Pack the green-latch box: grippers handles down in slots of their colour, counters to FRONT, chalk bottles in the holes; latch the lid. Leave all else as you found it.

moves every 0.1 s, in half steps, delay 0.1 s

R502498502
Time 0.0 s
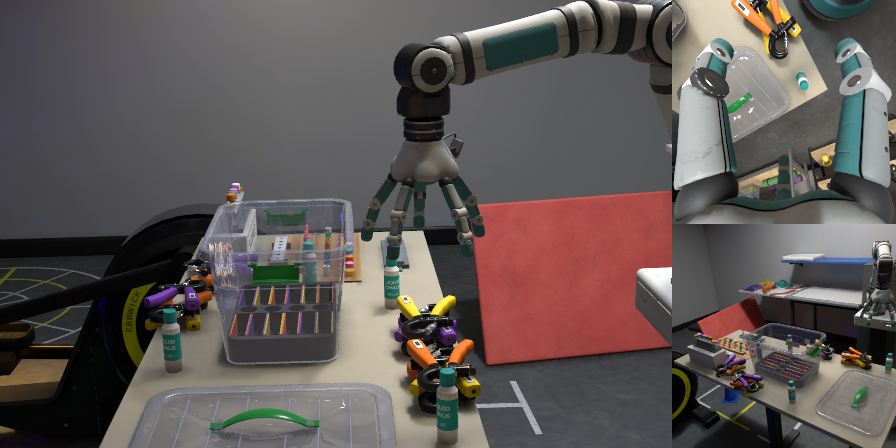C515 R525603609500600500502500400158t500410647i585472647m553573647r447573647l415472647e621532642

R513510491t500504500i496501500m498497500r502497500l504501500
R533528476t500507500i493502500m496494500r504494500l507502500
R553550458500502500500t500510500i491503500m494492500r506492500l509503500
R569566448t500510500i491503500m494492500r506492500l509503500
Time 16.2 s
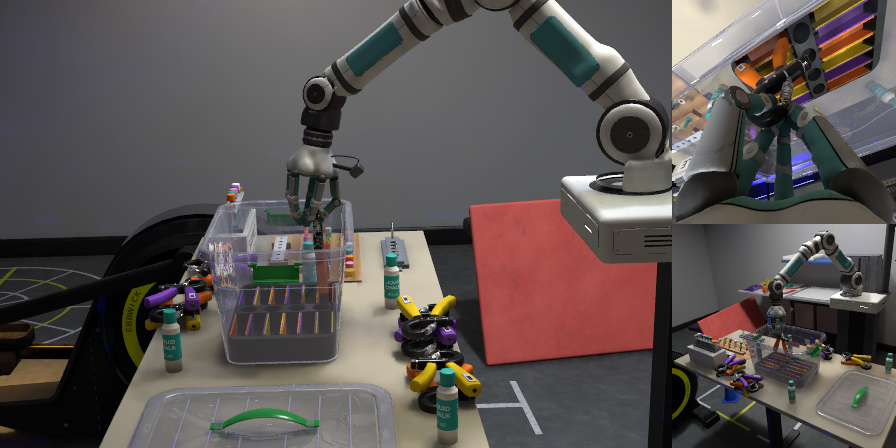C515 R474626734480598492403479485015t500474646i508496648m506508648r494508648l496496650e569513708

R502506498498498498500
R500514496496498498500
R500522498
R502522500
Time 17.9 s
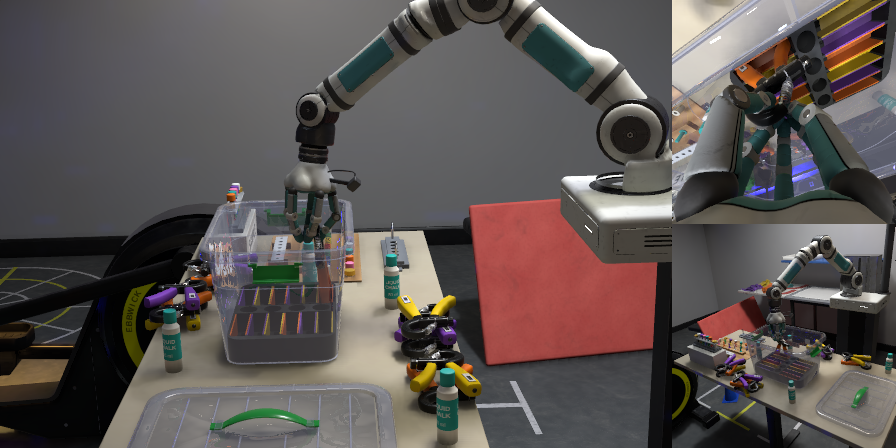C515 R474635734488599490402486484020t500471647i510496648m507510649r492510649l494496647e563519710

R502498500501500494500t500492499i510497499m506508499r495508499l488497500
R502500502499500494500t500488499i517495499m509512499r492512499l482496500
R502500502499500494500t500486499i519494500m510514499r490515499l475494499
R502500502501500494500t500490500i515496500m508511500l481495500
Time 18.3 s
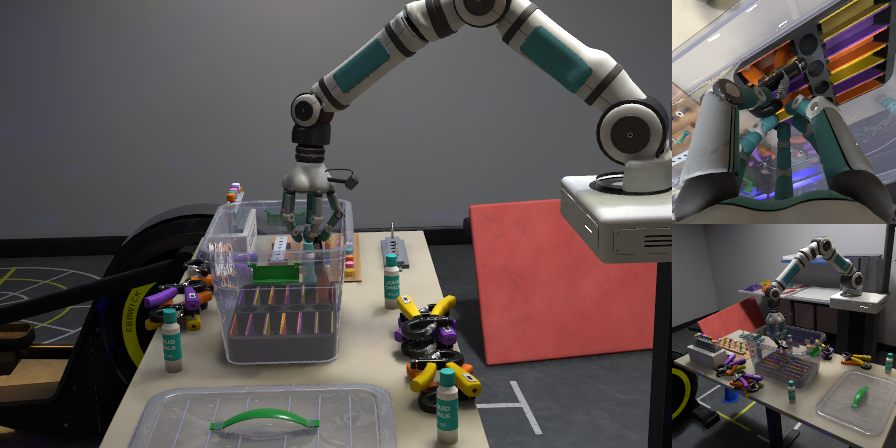C515 R474635734492599490402491484046t500458646i524492646m515521647r485521647l477492646e561521710

R504500500501500494500t500493500m505507500r495507500l490497500
R504500502501500494500t500496501l498499501
R502500502501500494500t500498501
Rt500500501
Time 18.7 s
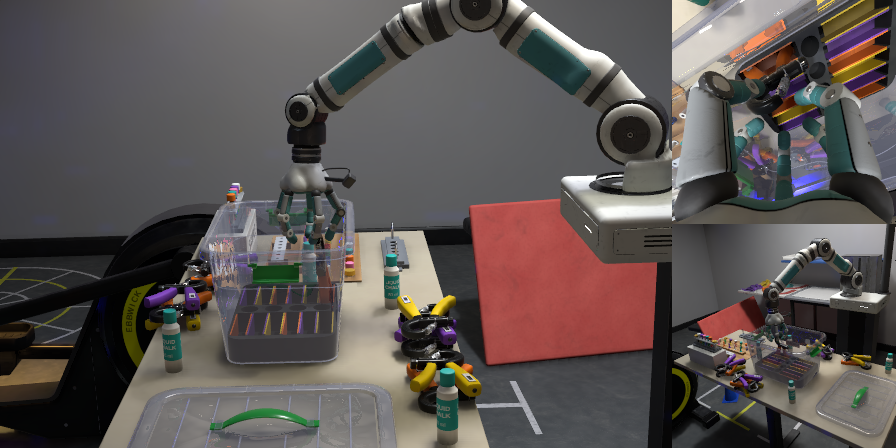C515 R474636735497600491401495484061t500452646i532490646m520527647r480527647l467489646e560523711

Rt500503500
Rt500505500
Rt500505500
Rt500505500
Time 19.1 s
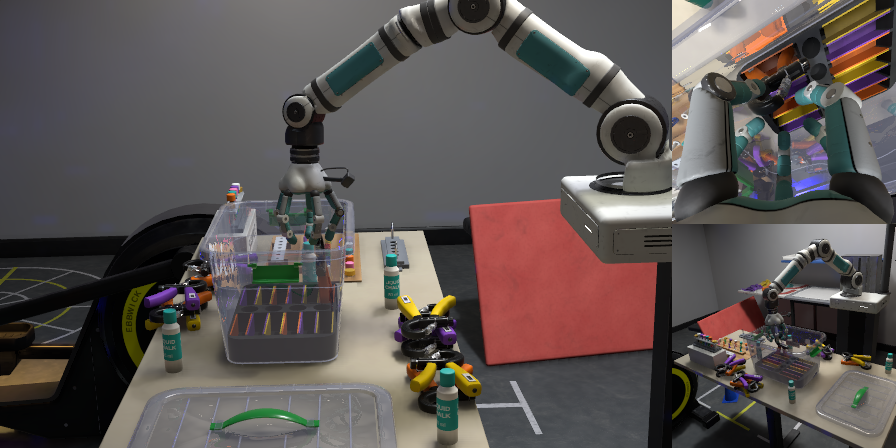C515 R474636735497600491401496484059t500456647i533490646m520528647r480527647l468489647e559523711

Rt500504500
Rt500503500
Rt500503500
Rt500503500
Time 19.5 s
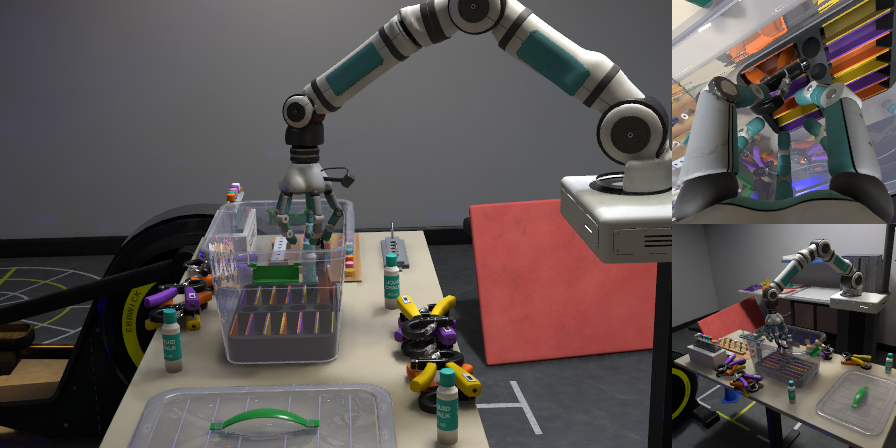C515 R474636735497600491401496484055t500461647i533490646m520528647r480527647l468489647e559523711

Rt500503500
R502494500
R502476500t500502500
R502450500t500502500
R502422500t500502500
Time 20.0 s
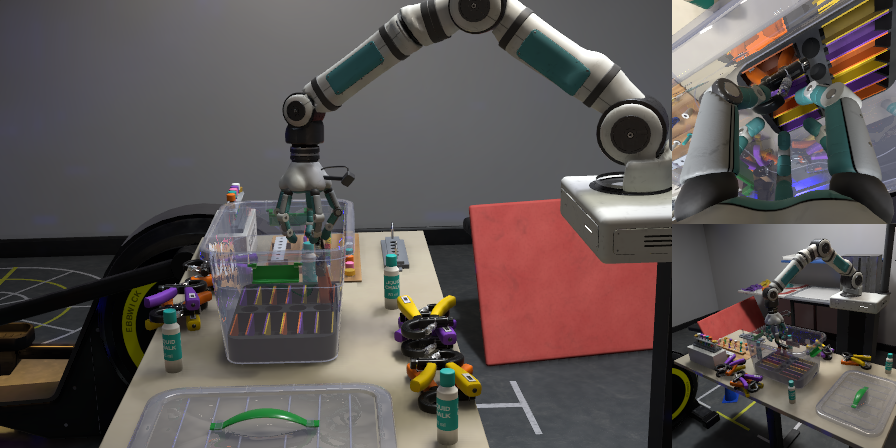C515 R474633735497600491401496484054t500463647i533490646m520528647r480527647l468489647e561521710

R509408495500496500500
R530418471500480500500t500501500
R555440444502462502500t500502500
R573466426506450503500
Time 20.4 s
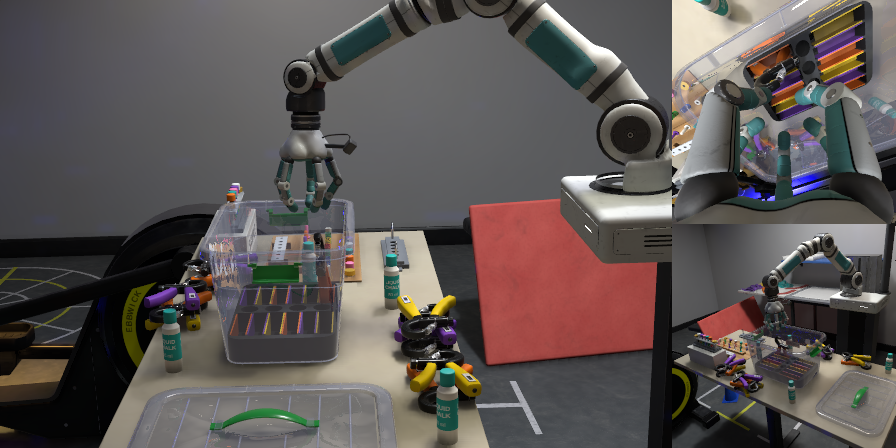C515 R480615729498600491405495471053t500465647i533490646m520528647r480527647l468489647e570510705

R584486417506444503500
R587498414504440502500
R585500413504440500500
R585504415506442501500
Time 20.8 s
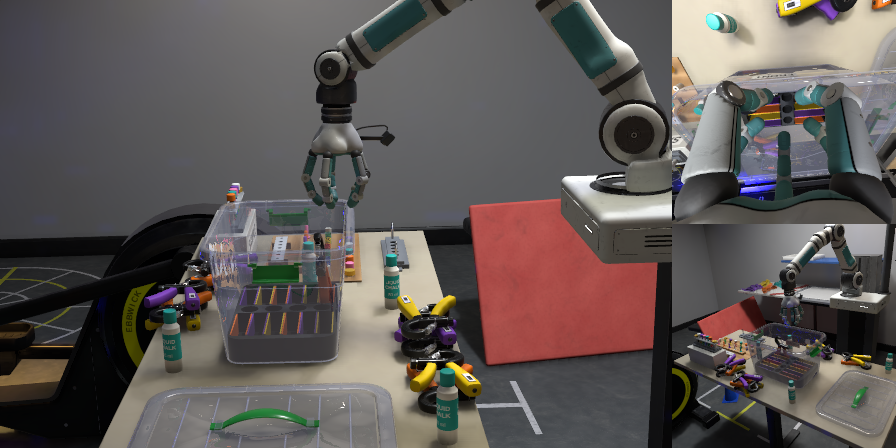C515 R498613711499600495426495433052t500466647i533490646m520528647r480527647l468489647e585499696

R585510415504442500500
R584526419504444500500
R580542423504446500500
R571554430502450498500
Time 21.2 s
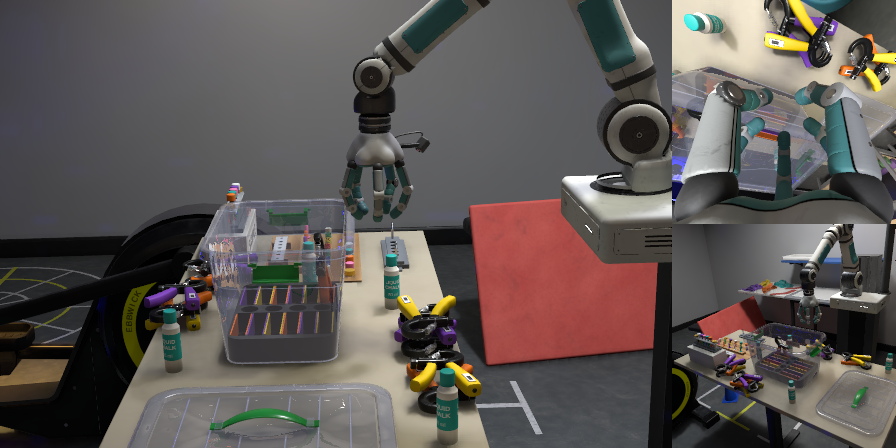C515 R514618696499600498455498411052t500466647i533490646m520528647r480527647l468489647e596494689

R564558437502456498500
R550550452502466498500
R536536468500478500500
R520518484498488500500
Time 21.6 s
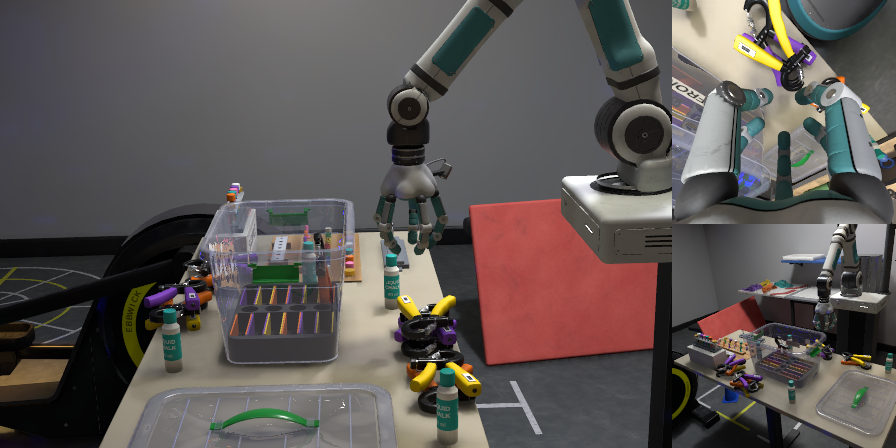C515 R526629683500600500484500401052t500466647i533490646m520528647r480527647l468489647e597494686

hold
R502498502500500500500
hold
hold
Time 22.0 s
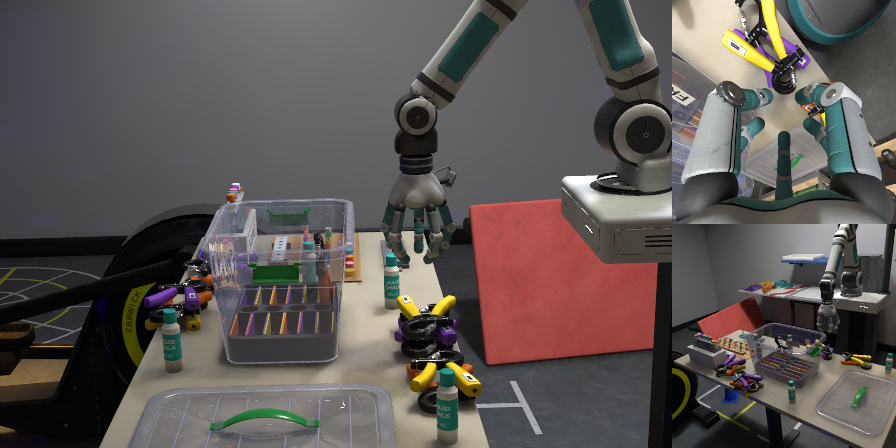C515 R527630682500600500487500401052t500466647i533490646m520528647r480527647l468489647e597494686

hold
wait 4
R501524494
R498552486
R497578475
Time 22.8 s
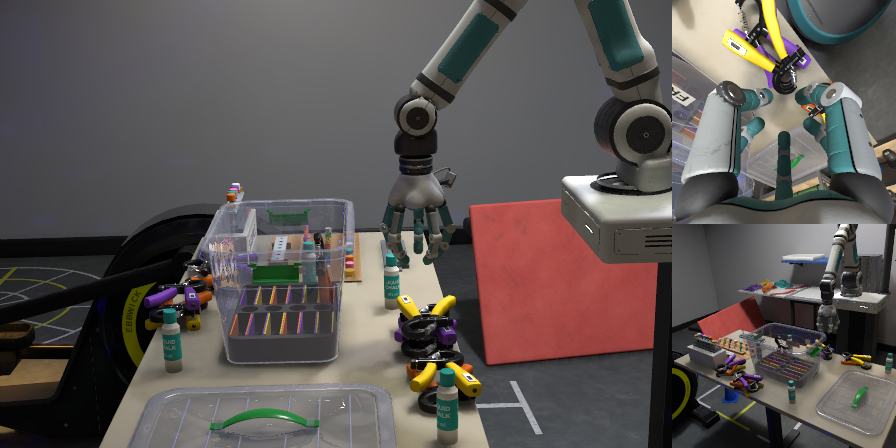C515 R527636680500600500487500401052t500466647i533490646m520528647r480527647l468489647e592495685

R495590471500502502500
R495596471
R497592471
R499580478
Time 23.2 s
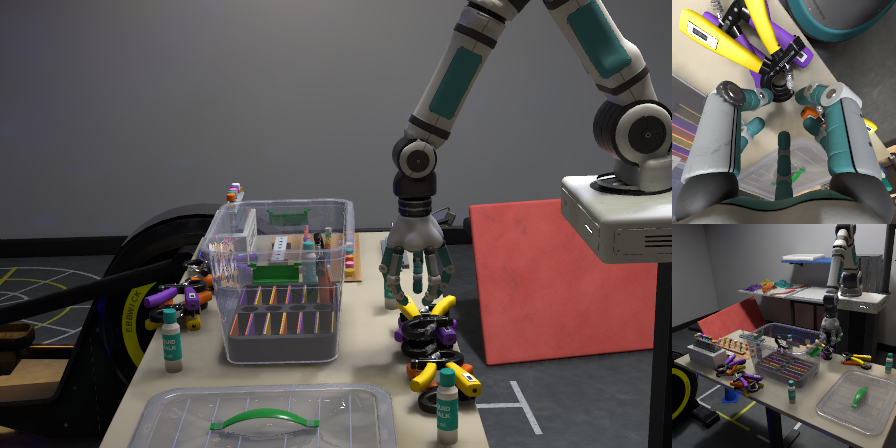C515 R526654675500600500486500401052t500466647i533490646m520528647r480527647l468489647e575505681

R500566484
R499550488
R499538492
R500522496
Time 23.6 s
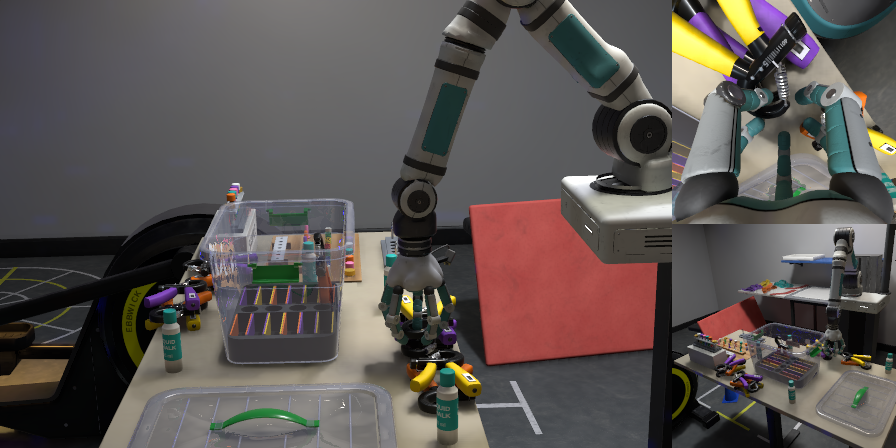C515 R525668671500600500486500401052t500466647i533490646m520528647r480527647l468489647e566512677

R502506500
hold
hold
Rt500502500i499500500m499498500r501498500l502501500
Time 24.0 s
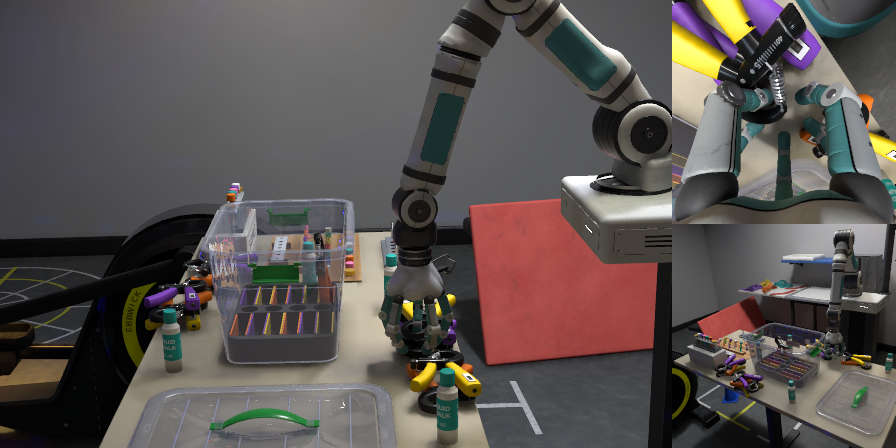C515 R525669670500600500486500401052t500466647i533490646m520528647r480527647l468489647e565513677

Rt500505500i495501500m497496500r503496500l505502500
Rt500505500m497496500r503496500
Rt500505500i495502500m497496500r503496500l505502500
Rt500505500i495502500m497496500r503496500l505502500
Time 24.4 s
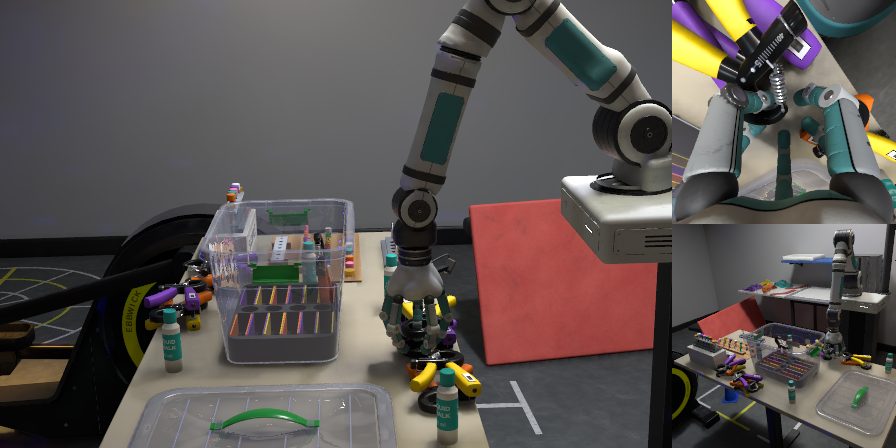C515 R525669670500600500486500401043t500471647i529490647m518524647r483524647l472491647e565513677

Rt500501500i495502500m497496500r503496500l505502500
Rt500499500i495502500m497496500r503495500l505502500
Ri495502500m497496500r503495500l505502500
Ri495502500m497496500r503495500l505502500
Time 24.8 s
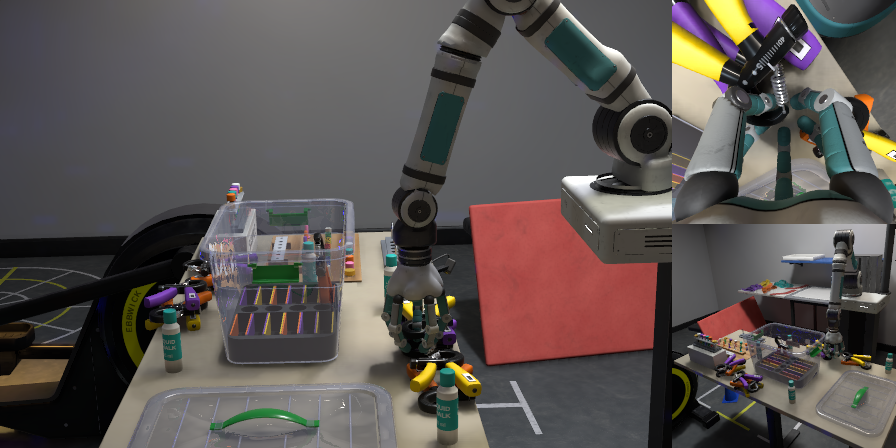C515 R525669670500600500486500401035t500472647i523493647m515520647r486519647l477493647e565513677

Ri495501500m497496500r504495500l505502500
Ri495501500m496495500r504495500l506502500
Ri495502500m496495500r504495500l506502500
Ri495502500m496495500r504495500l506502500
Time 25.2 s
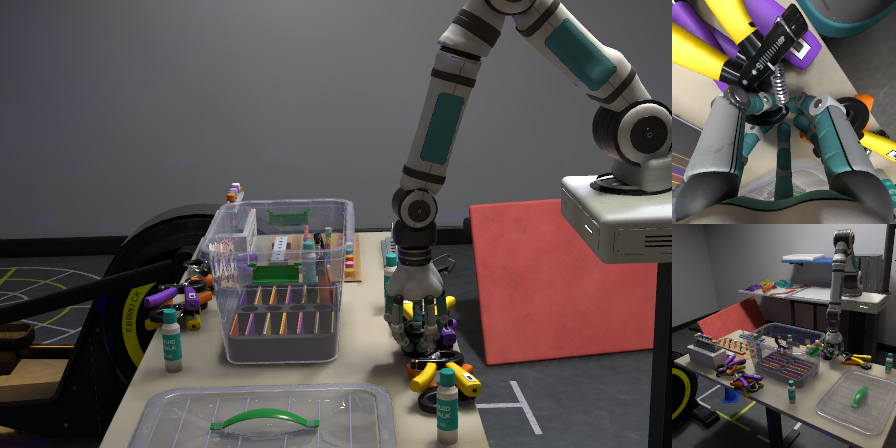C515 R525669670500600500486500401026t500472647i518494647m511515647r490514647l483495647e565513677

Ri495502499m496495499r504495499l506502499
Ri494502500m496495499r504495499l507502499
Ri495502500m496495499r504495499l507501499
Ri495502500m496495500r504494501l507502500
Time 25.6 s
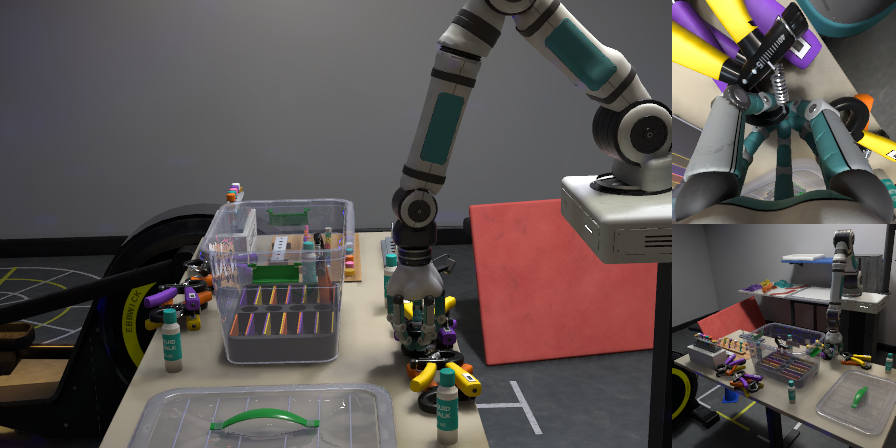C515 R525669670500600500486500401018t500472647i512496648m507510647r494509648l489496648e565513677

Ri493502500m496494501r504493501l508503501
Ri492503501m495493501r504494500
Rt500505499i493503496m495493495r506491496l510504495
R502496502t500506498i493503493m494492492r507490494l511504493
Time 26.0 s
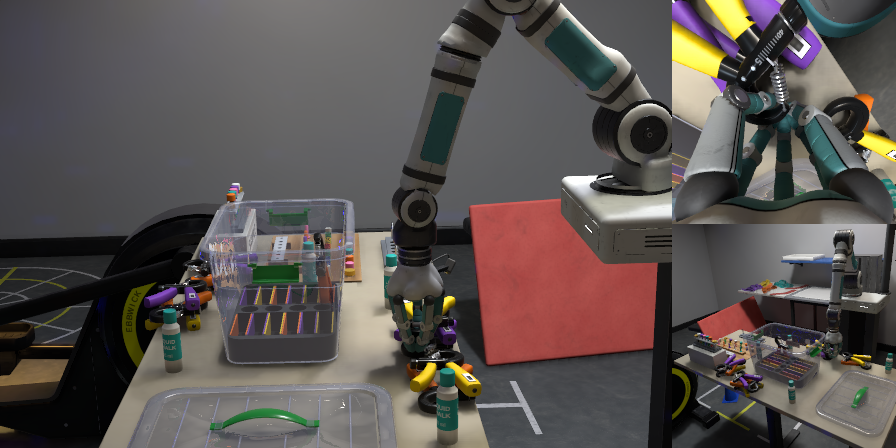C515 R525669670500600500486500401016t500472647i508496650m506508651r494508651l493496651e565513677

R502478504i493503493r507490495l509505495
R503458508
R503446510i494504496
R503442512
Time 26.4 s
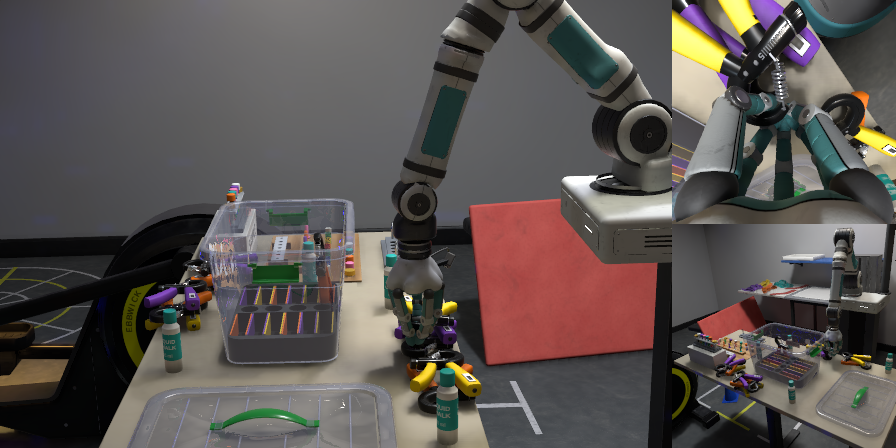C515 R525663671499600500486500401014t500473647i508496647m506508648r494507651l495496650e571508679

R500438516
R501434522
R504430533
R505430541t500504499
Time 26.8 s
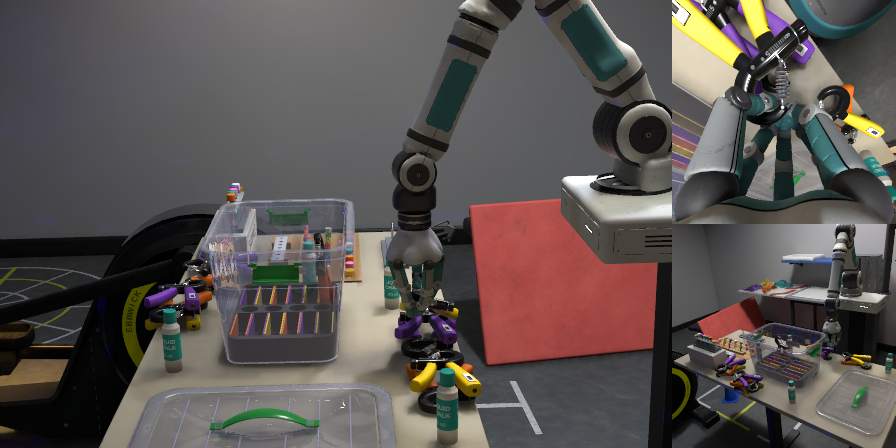C515 R526650675499600500485500401013t500474646i508496647m506508648r495507651l495495650e582500683

R504432551
R503434559
R504436565
R504436565
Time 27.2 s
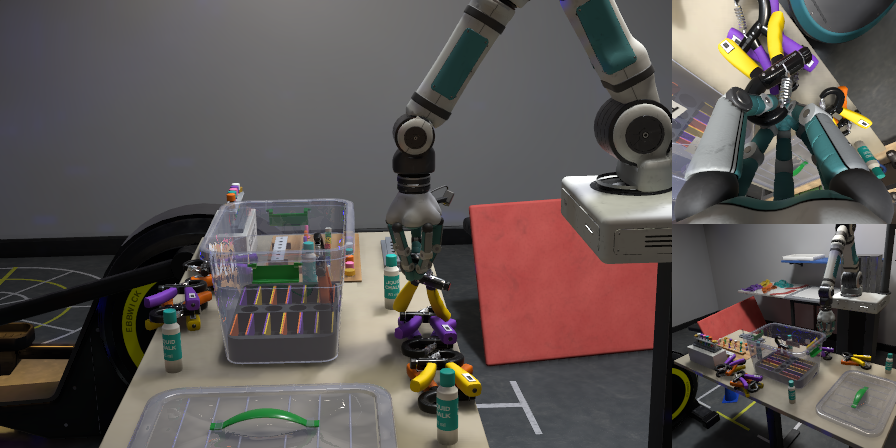C515 R526636686499600499486499401013t500474647i508496647m506508648r495507651l496495650e593495688

R500418550502504500500
R494398534502508500500
R483386524502514502500
R471382523500520504500
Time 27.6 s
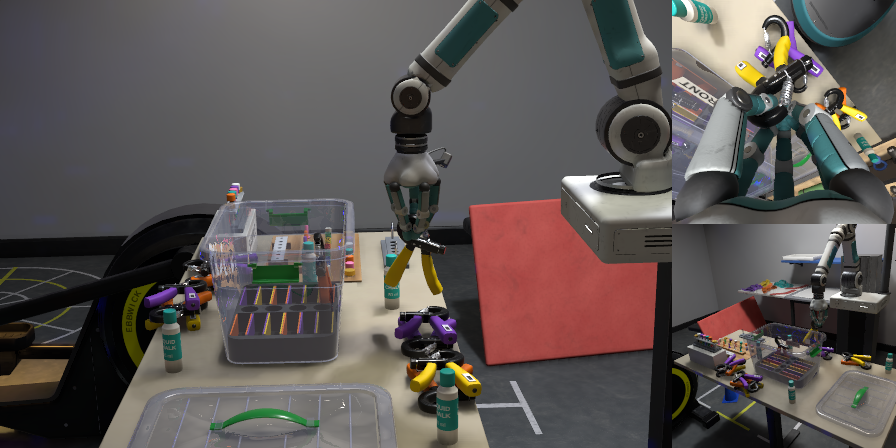C515 R524614696498600500480499402013t500474647i508496647m506508648r495507651l496495650e607491689

R465382524500522504500
R464384528499524506500
R460388531499528506500
R451394536499534508500
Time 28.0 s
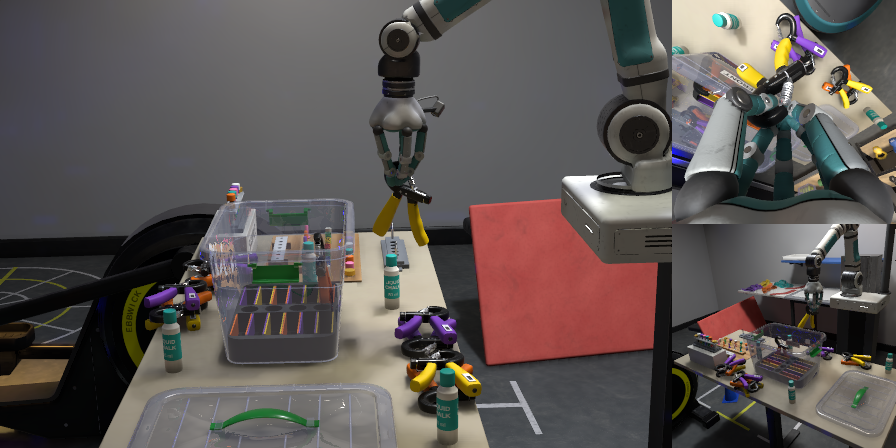C515 R517593701495600499465497406013t500474647i508496647m506508648r495507651l496495650e613490689

R434414546497544510500
R418436559495554511500
R407466567492562513500
R403490569490566515500
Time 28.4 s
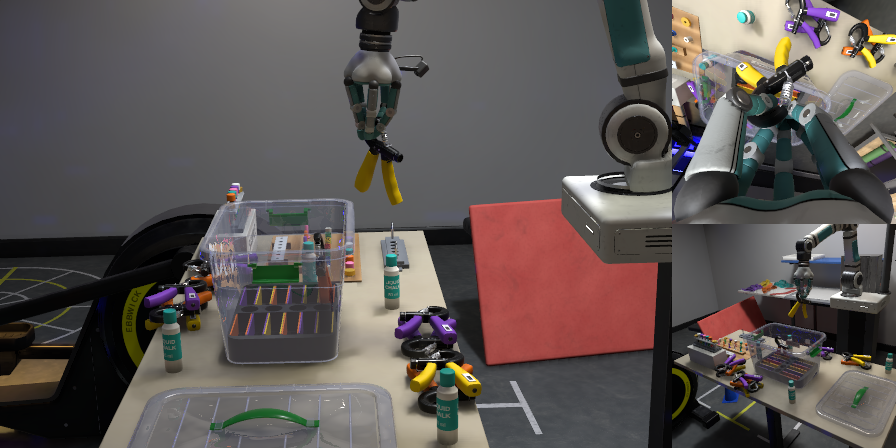C515 R502576711487599499435491424013t500474647i508496647m506508648r495507651l496495650e605492692

R403514569488566517500
R407530569488564517500
R414546564488558515500
R425556555488552515500
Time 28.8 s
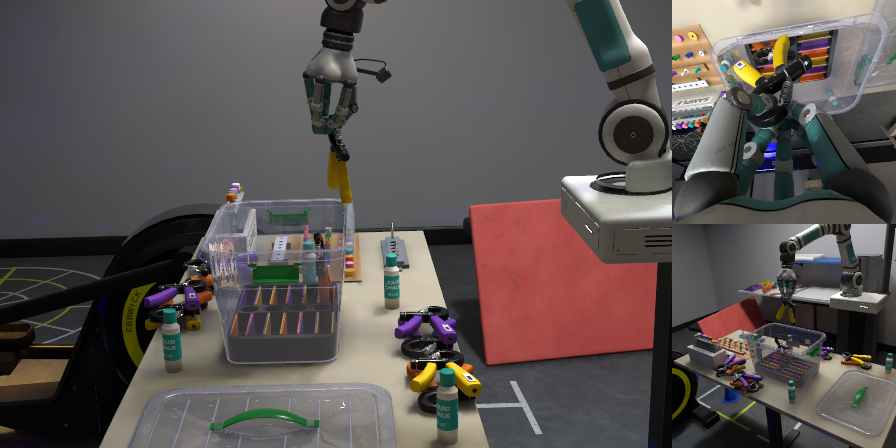C515 R480580726477597499409478464013t500474647i508496647m506508648r495507651l496495650e588498699

R443552541491540511500
R462538528493528509500
R482520514497514506500
hold
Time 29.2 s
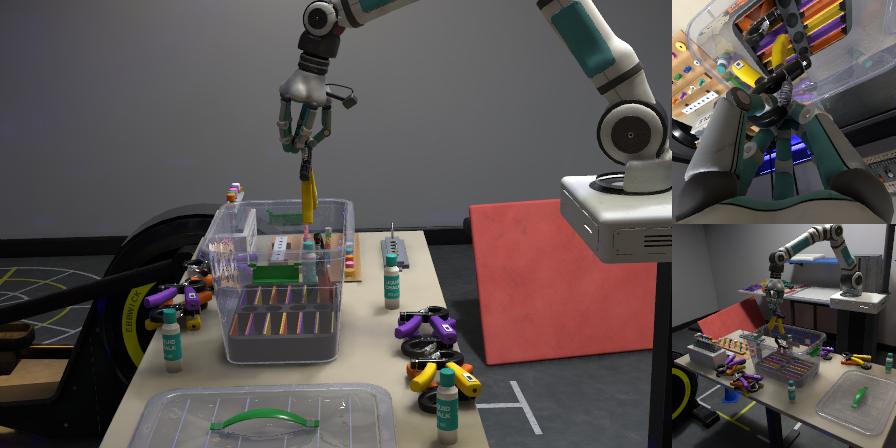C515 R469590734470595499405470491013t500474647i508496647m506508648r495507651l496495650e580503702

hold
hold
hold
hold
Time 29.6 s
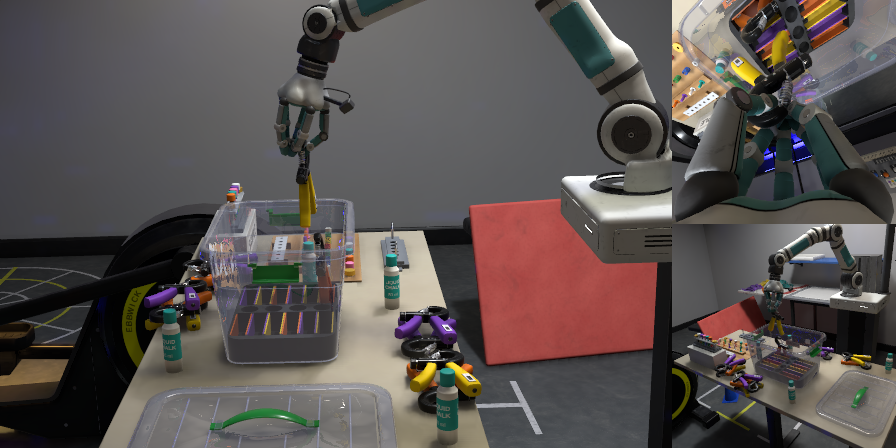C515 R468591734469595500405470491013t500474647i508496647m506508648r495507651l496495650e580503702

R502498498
hold
hold
hold
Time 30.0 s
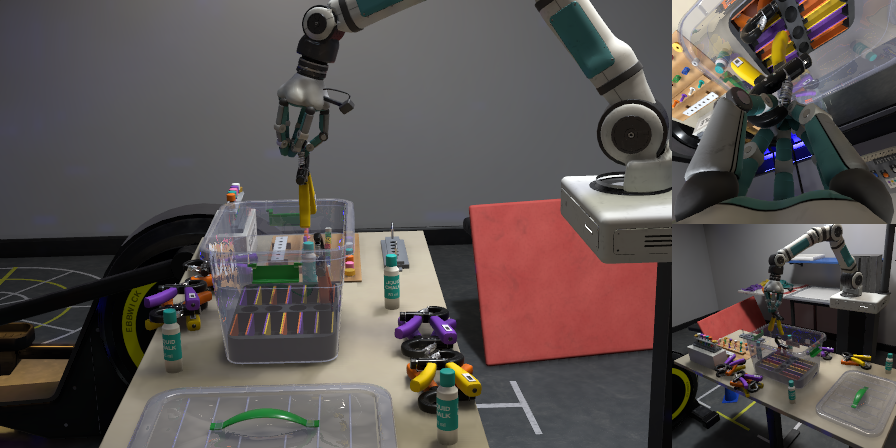C515 R468591734469595500405470491013t500475647i508496647m506508648r495507651l496495650e580503702

R500522498496492502500
R498550498492484501500
R500572500492486501500
R500576500496492502500
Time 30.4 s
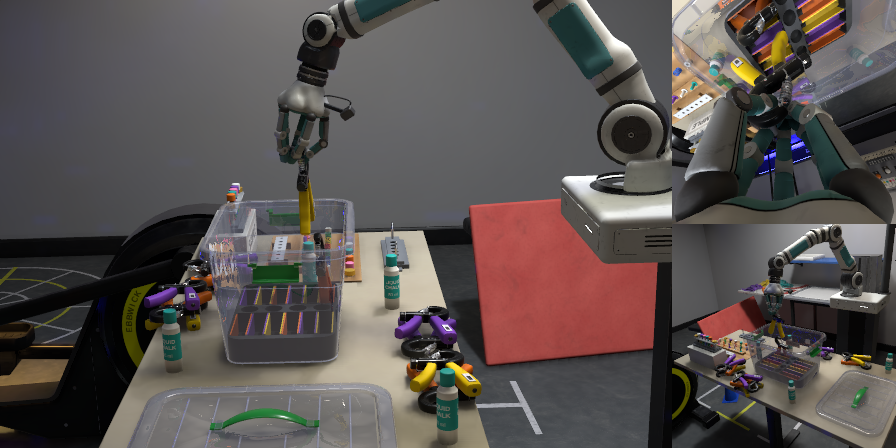C515 R468600733469595493406469485013t500475647i508496647m506508648r495507651l496495650e577505705

R502580498
R504576498
R506568499
R506556501
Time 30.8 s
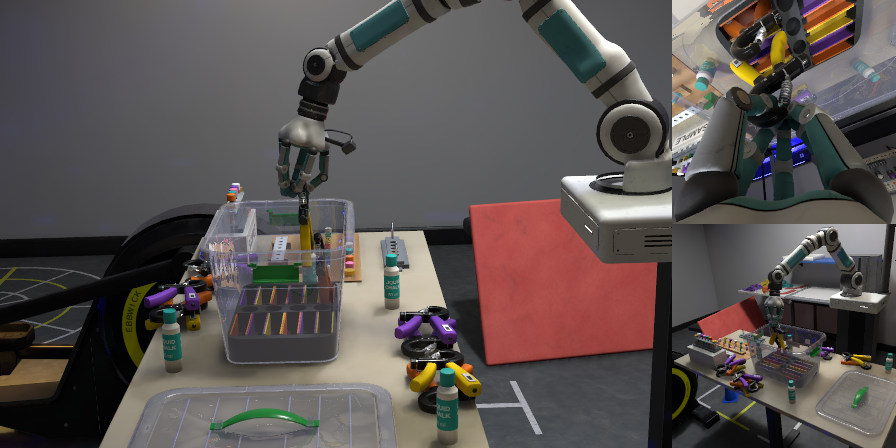C515 R468617733469595492407468484013t500475647i508496647m506508648r495507651l496495650e572509707

R506548501
R506540499
R506530499
R504524500
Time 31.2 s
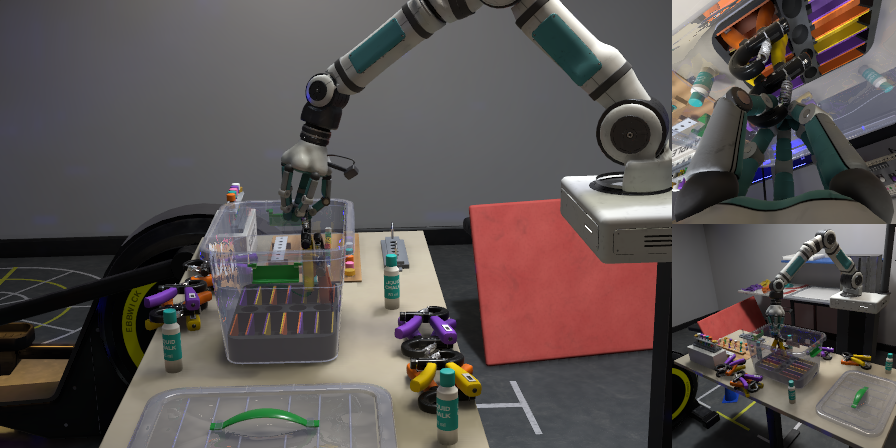C515 R469626733469595492407468484013t500475647i508496647m506508648r495507651l496495650e569512708

R502522500
R502520500
R502520500
R502518500
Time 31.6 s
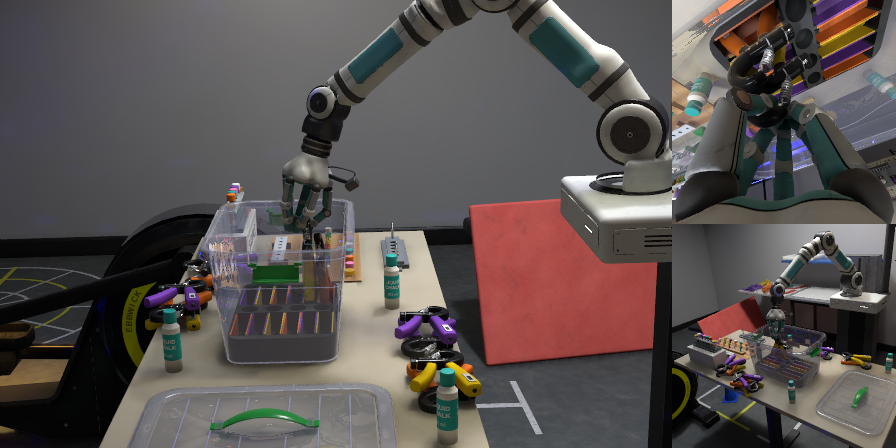C515 R469631733469595492407468484013t500475647i508496647m506508648r495507651l496495650e567514709

R502510500
hold
hold
Rm495494496
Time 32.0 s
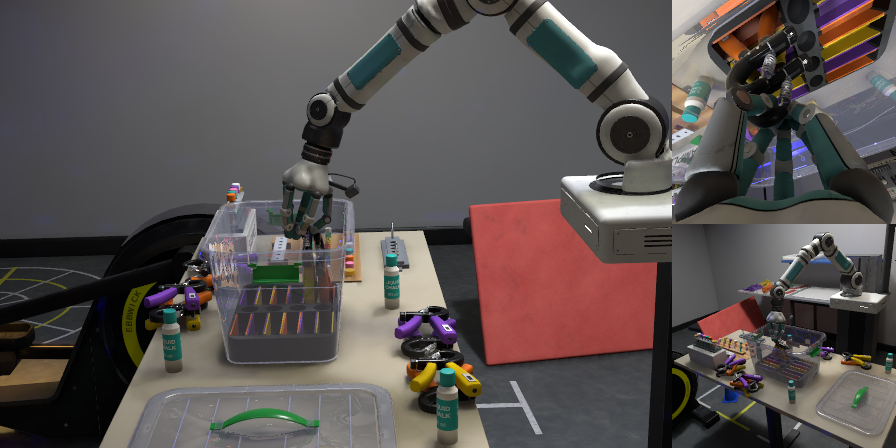C515 R469633733469595492407468484013t500475647i508496647m506508648r495507651l496495650e566515709

Rt500500499i501501499m499500498r502498498l498503499
Rt500495500i514497500m507511499r492511499l483498500
R502498500498500500500t500492500i523494500m513518499r489515496l474495498
Rt500493500i522494500m512517499r488516496l477495498
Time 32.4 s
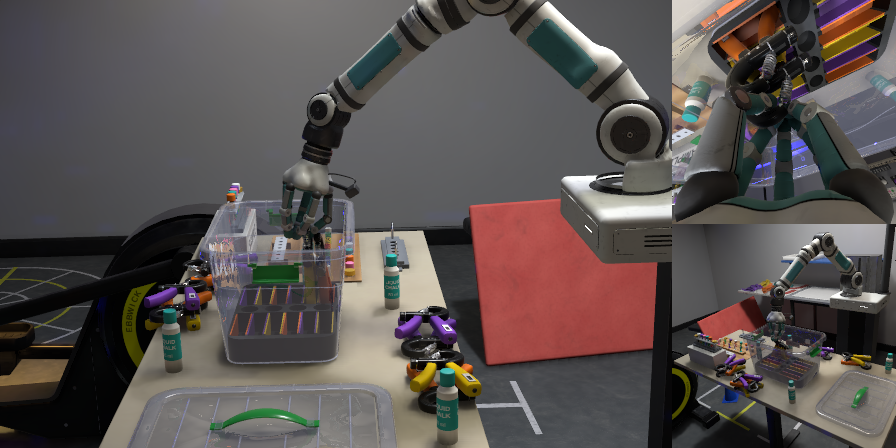C515 R469633733469595492407468484028t500469647i518494647m512515647r491513649l484495649e566515709

R502498502500500500500t500496499r489515497l483495498
Rt500498500m504506500r493509499l489496499
Rt500499500l495498499
Rl498499500
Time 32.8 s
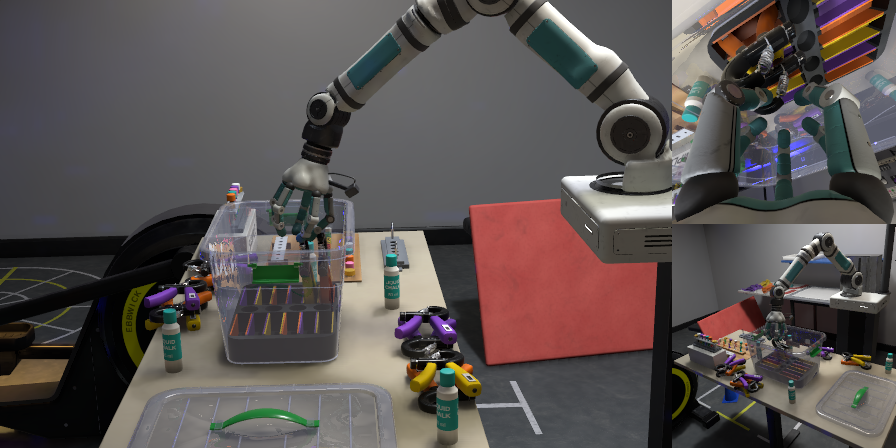C515 R469633733469595492407468484051t500465646i532489647m520527647r481526647l468490647e566515709

Rt500501500
hold
R504498502l501500500
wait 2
R502498502
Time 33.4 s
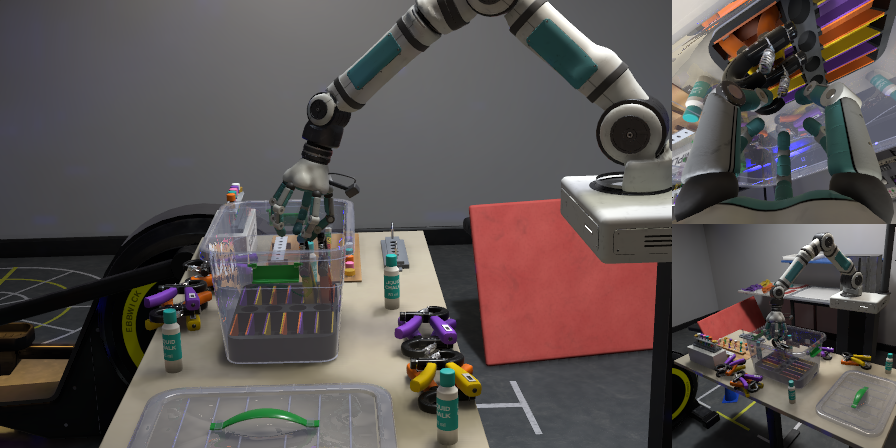C515 R469633734469595492407468484052t500466646i533489647m520527647r480527647l468489646e566515709

hold
R502498502
R502498502
hold
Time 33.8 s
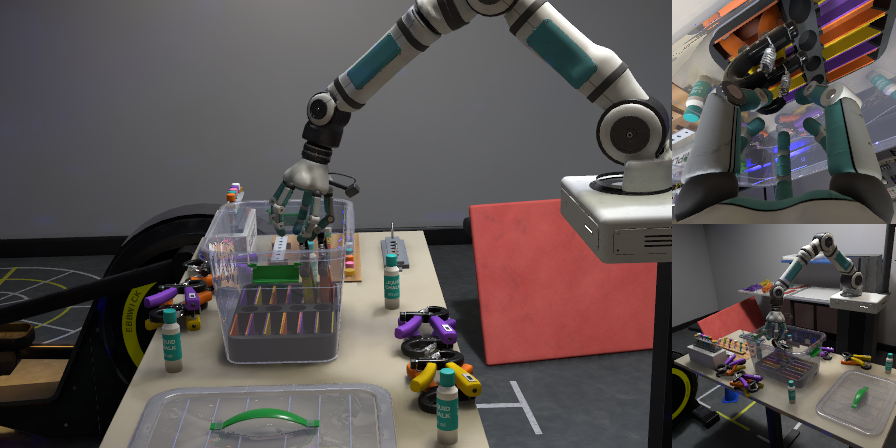C515 R469633734469595492407468484052t500466646i533489647m520527647r480527647l468489646e566515709

R502498502
hold
hold
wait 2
R504474498
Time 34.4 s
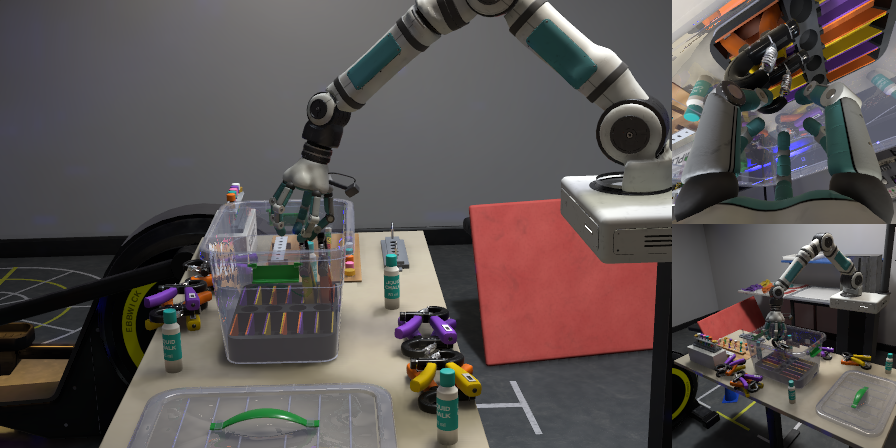C515 R469633734469595492407468484052t500466646i533489647m520527647r480527647l468489646e566515710

R509450493498504500500
R525434473495518495500
R542432451493532491500
R556430432491540489500
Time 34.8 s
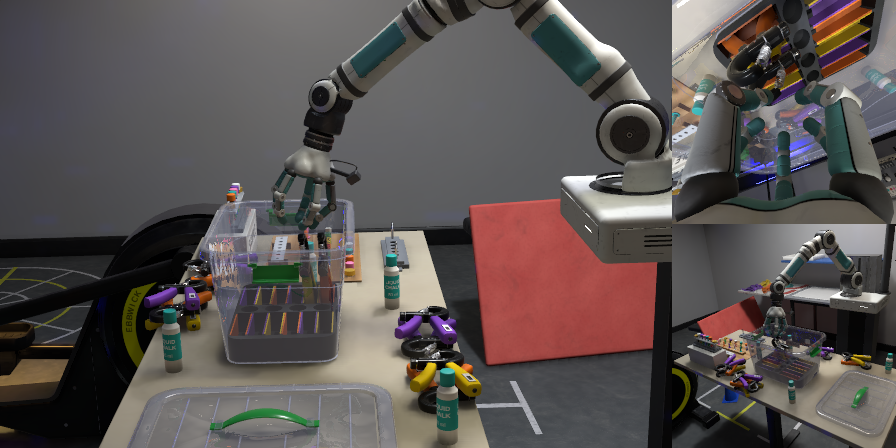C515 R472623731470595492405470493052t500466646i533489647m520527647r480527647l468489646e574507705

R564432423489546489500
R568436420487550488500
R570444418488552486500
R573460414488554486500
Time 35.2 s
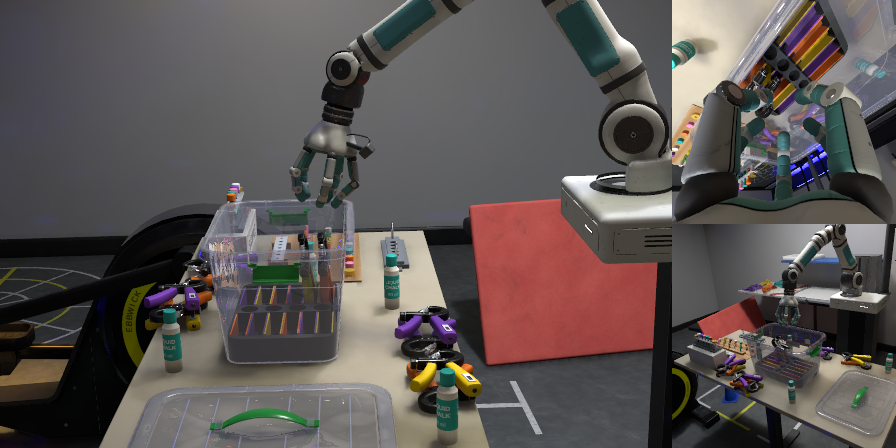C515 R488608712477597495408480533052t500466646i533489647m520527647r480527647l468489646e589497695

R575476410490556487500
R577496409492558485500
R577516411492558485500
R575536414491556487500
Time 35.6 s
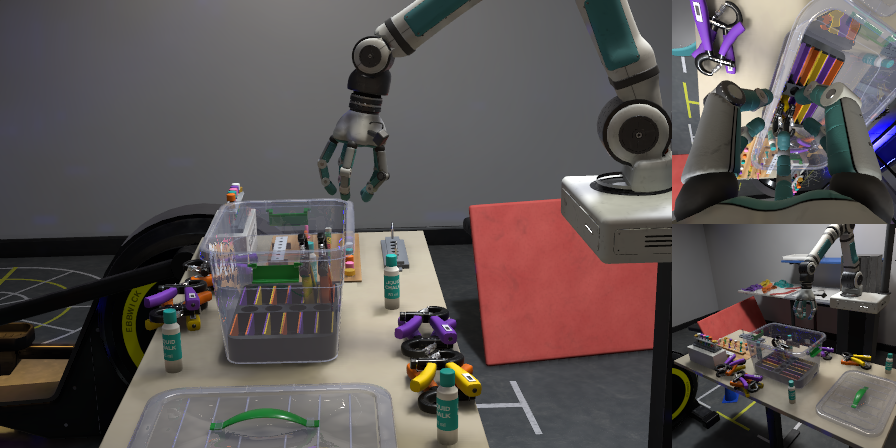C515 R502606695483599497425489565052t500466646i533489647m520527647r480527647l468489646e601492689

R570550418493554489500
R568558420495552489500
R568560422495552489500
R568560422495552489500
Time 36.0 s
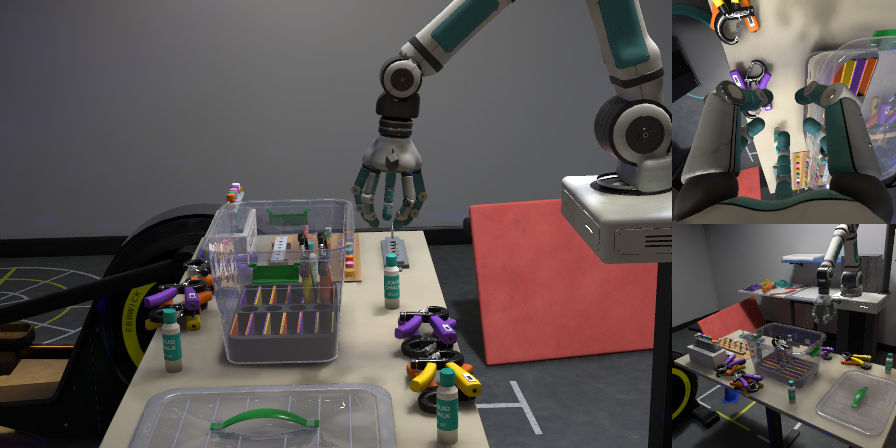C515 R517617677490600498455497589052t500466646i533489647m520527647r480527647l468489646e603492685

R568560422497552490500
R567558425499552490500
R563554431499548492500
R549542443499538494500
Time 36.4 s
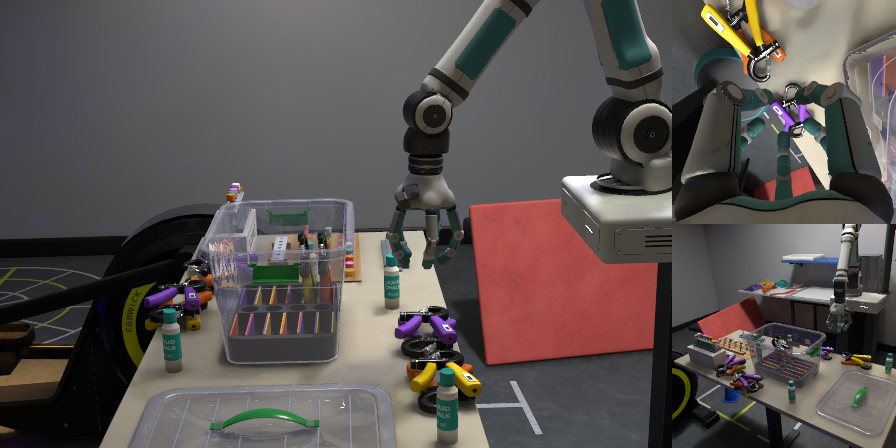C515 R532630661497600500492499600052t500466646i533489647m520527647r480527647l468489646e600493679

R535530462498528496500
R520514482
hold
hold
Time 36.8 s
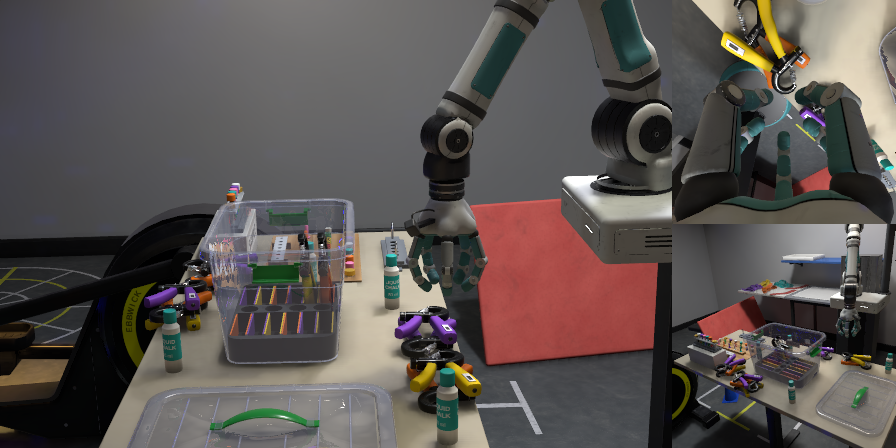C515 R538636654500600500508500600052t500466646i533489647m520527647r480527647l468489646e598494677

R500498502
R500498500500502500500
hold
R501512506500500500500
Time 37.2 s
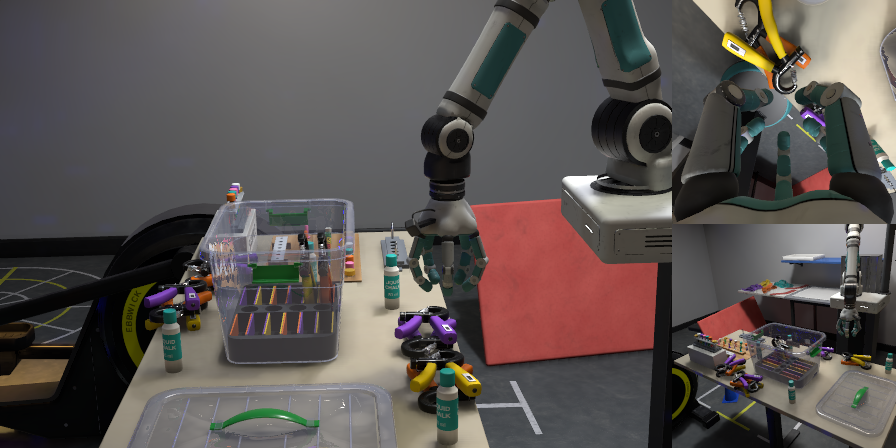C515 R538636653500600500509500600052t500466646i533489647m520527647r480527647l468489646e598494677

R502536516
R503564525498498500500
R502584531
R502592532500498500500
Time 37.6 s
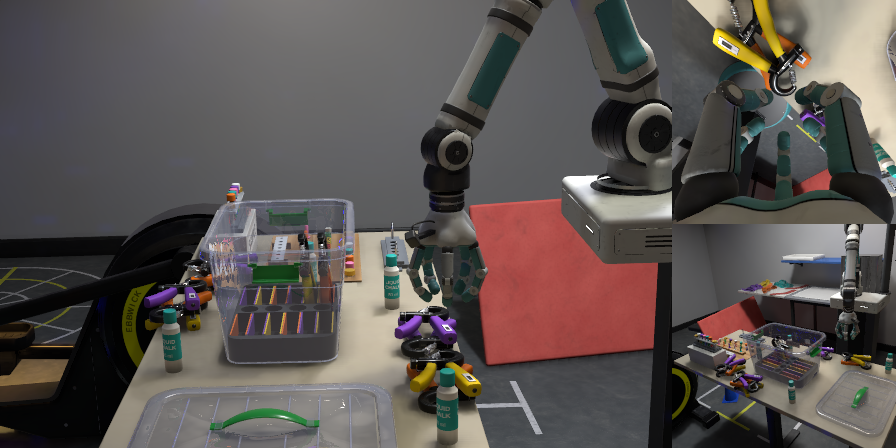C515 R538648658500600500508500600052t500466646i533489647m520527647r480527647l468489646e588498675

R502592534500496500500
R502584531
R503572525
R504558517
